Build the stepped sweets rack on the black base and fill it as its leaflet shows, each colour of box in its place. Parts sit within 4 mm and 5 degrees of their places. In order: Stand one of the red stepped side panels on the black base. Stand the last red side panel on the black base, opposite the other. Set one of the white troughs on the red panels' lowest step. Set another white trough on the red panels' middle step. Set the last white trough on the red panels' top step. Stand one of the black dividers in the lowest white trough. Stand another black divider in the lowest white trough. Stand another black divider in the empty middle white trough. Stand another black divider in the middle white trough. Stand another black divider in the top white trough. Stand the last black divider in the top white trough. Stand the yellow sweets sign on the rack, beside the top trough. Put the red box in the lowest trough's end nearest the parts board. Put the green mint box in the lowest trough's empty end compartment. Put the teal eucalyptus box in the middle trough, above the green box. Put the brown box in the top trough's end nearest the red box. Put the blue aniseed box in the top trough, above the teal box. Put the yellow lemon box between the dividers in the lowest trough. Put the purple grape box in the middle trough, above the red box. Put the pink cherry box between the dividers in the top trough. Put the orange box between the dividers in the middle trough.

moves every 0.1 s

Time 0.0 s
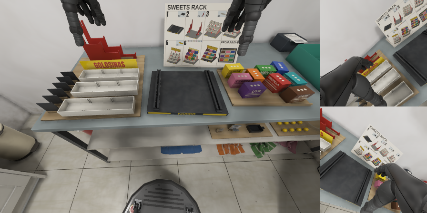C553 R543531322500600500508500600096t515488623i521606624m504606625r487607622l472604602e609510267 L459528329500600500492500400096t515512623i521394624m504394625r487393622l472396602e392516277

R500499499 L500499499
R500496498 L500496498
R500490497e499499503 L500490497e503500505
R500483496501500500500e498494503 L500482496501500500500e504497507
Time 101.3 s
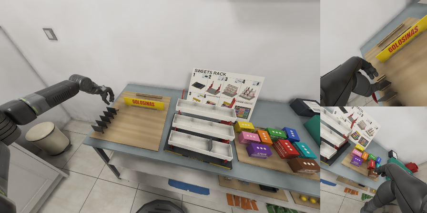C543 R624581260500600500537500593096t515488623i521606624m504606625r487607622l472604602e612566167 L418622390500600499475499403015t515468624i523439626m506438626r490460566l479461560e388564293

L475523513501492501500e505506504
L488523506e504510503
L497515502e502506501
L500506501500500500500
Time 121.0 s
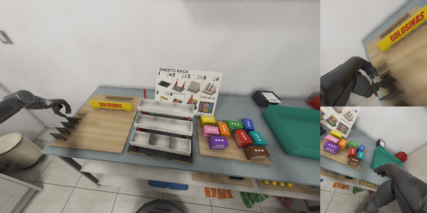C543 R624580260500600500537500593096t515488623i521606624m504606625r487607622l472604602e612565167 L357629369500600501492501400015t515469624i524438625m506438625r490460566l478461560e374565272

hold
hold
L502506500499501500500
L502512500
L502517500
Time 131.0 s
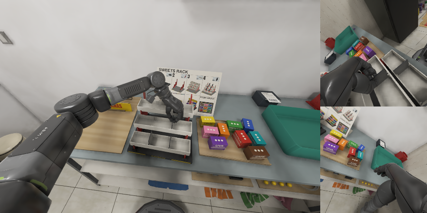C543 R624581260500600500537500593096t515488623i521606624m504606625r487607622l472604602e611566167 L516615347496600496405497531000t517459623i521445623m504447621r490460566l478461560e433569316

Li500506497
hold
hold
Lt500506500i499497500m500496500
Lt501504499
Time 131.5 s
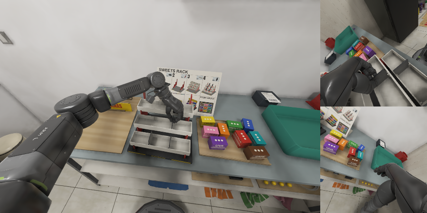C543 R624581260500600500537500593096t515488623i521606624m504606625r487607622l472604602e611566167 L516615347496600496405497531000t517459623i522444623m504446621r490460566l478461560e433569316

Li499496500
Lt500506500i499497500m500496500
Lt499504501i500497500m500495501
Lt499502501i501497500m500495501
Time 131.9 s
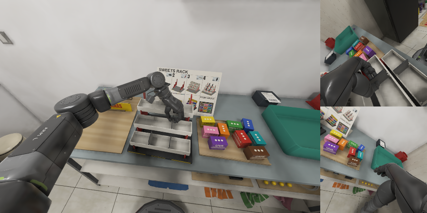C543 R624581260500600500537500593096t515488623i521606624m504606625r487607622l472604602e611566167 L516615347496600496405497531010t517466623i520440623m504441621r490460566l478461560e433569316

Li501497500m499495502
Li501497500
Lm500498500
hold
hold
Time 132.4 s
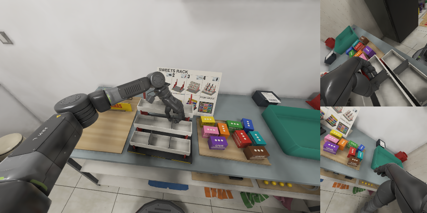C543 R624581260500600500537500593096t515488623i521606624m504606625r487607622l472604602e611566167 L516615347496600496405497531015t516466623i522436623m504436622r490460566l478461560e433569316

Li500500499
hold
L499494501t499503501i502498503m503499503e500493501
L499483501i502502503
L491471502499498500500t499502501i502500502m502500502
L478466502499495500500i500503500m500503500
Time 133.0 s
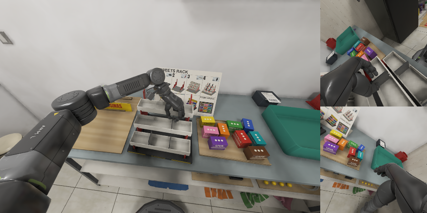C543 R624581260500600500537500593096t515488623i521606624m504606625r487607622l472604602e611566167 L515609347496600496405497531018t516468624i524436625m506435625r490460566l478461560e432565316

L462473504500490500500t500495499i499500500m500502500l501500499
L450489504500486500500t499500500i500501500l501500500e451493487
L443503505500483500500t500497499i500501500e447498482
L442508505500481500500t500492498i500504499m500503499r500500498l500500498
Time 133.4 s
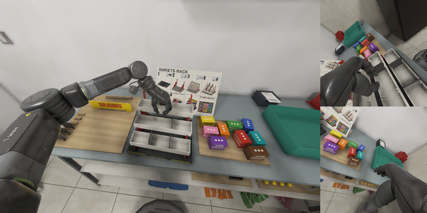C543 R624581260500600500537500593096t515488623i521606624m504606625r487607622l472604602e611566167 L498603348497600495401497514014t515466624i524437625m506437625r490460566l479461560e414562312

L442510506501481500500t500499500i499500500m500501500r499500500l500500499
L442510506501481500500t500504501i500500501l500500501
L441509506500481501500r500500501l500500501
L442508505500481500500i501500500e460497468
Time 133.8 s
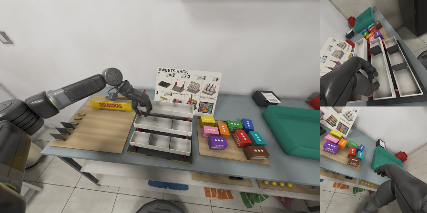C543 R624581260500600500537500593096t515488623i521606624m504606625r487607622l472604602e612566167 L475607350498600496401497487013t515466624i523438626m506438625r490460566l479461560e395564300

L442508505501481500500
L442509505501481500500
L442510506500481501500
L442509506500481501500
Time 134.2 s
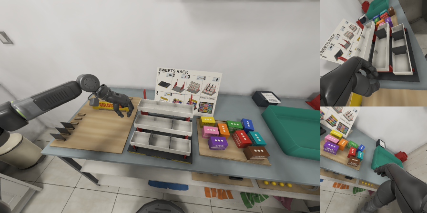C543 R624581260500600500537500593096t515488623i521606624m504606625r487607622l472604602e612566167 L452611352499600496408497462015t515468624i524438625m506438625r490460566l479461560e382563286

L442509506500481500500
L442509506501481500500
L442510506501481500500
L442509506501481501500e485492473
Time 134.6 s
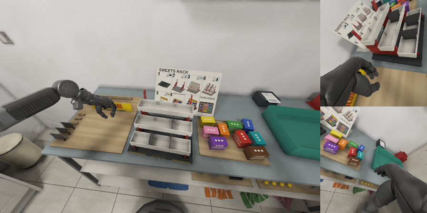C543 R624581260500600500537500593096t515488623i521606624m504606625r487607622l472604602e612566167 L429614353500600497421498439015t515468624i524438625m506438625r490460566l479461560e374563274

L442509506500481501500
L443508507500481500500
L443509506501481500500
L441509506501481501500
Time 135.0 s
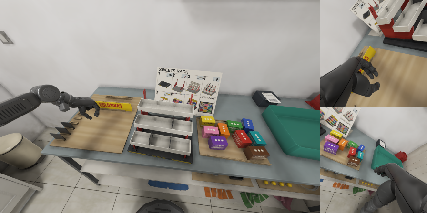C543 R624581261500600500537500593096t515488623i521606624m504606625r487607622l472604602e612565168 L406618355500600497440498420015t515468624i524438625m506438625r490460566l479461560e370560265

L442509505501482501500
L442509506501481501500
L443509506501481500500
L443509506500481500500
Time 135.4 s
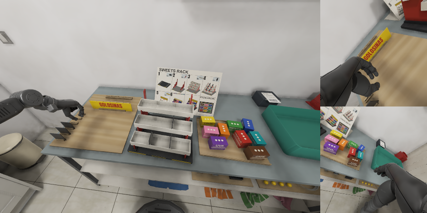C543 R624581261500600500537500593096t515488623i521606624m504606625r487607622l472604602e612565168 L383621357501600499462499408015t515468624i524438625m506438625r490460566l479461560e368560260

L443509506500481501500
L443509506501481501500
L452510505501484501500
L466513503501489501500
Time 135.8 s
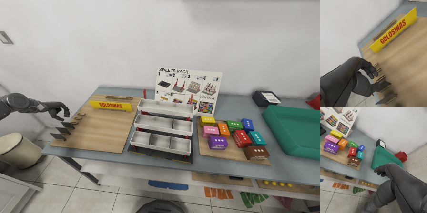C543 R624580261500600500537500593096t515488623i521606624m504606625r487607622l472604602e612565168 L361625358501600500486500401015t515468624i524438625m506438625r490460566l479461560e369561261

L482513502500494501500
L493507502
hold
hold
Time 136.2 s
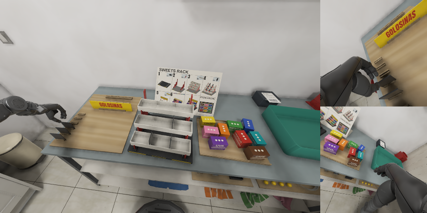C543 R624580261500600500537500593096t515488623i521606624m504606625r487607622l472604602e612565168 L356629358500600500491500400015t515468624i524438625m506438625r490460566l479461560e369563262

hold
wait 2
L502499501
L503499501
hold
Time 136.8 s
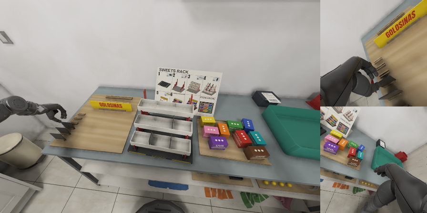C543 R624580261500600500537500593096t515488623i521606624m504606625r487607622l472604602e612565168 L357629358500600500491500400015t515468624i524438625m506438625r490460566l479461560e369562262

hold
hold
L501506501
L501512501
L501517501500499500500e502501502
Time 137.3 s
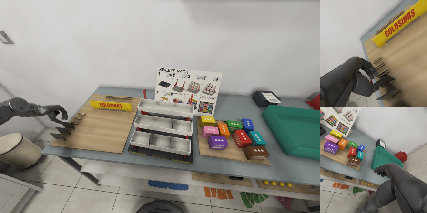C543 R624581261500600500537500593096t515488623i521606624m504606625r487607622l472604602e612566168 L357632359500600500491500400015t515468624i524438625m506438625r490460566l479461560e369563262

L500517501
L500517501
L501516500
L501509500
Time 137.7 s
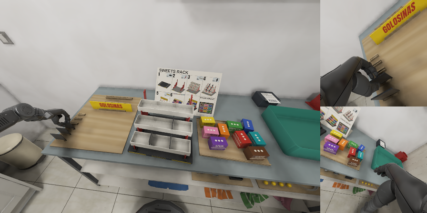C543 R624581261500600500537500593096t515488623i521606624m504606625r487607622l472604602e612566168 L357639359500600500492500400015t515468624i524438625m506438625r490460566l479461560e370565264

hold
hold
hold
Lt501488498i498507498m499507497
hold
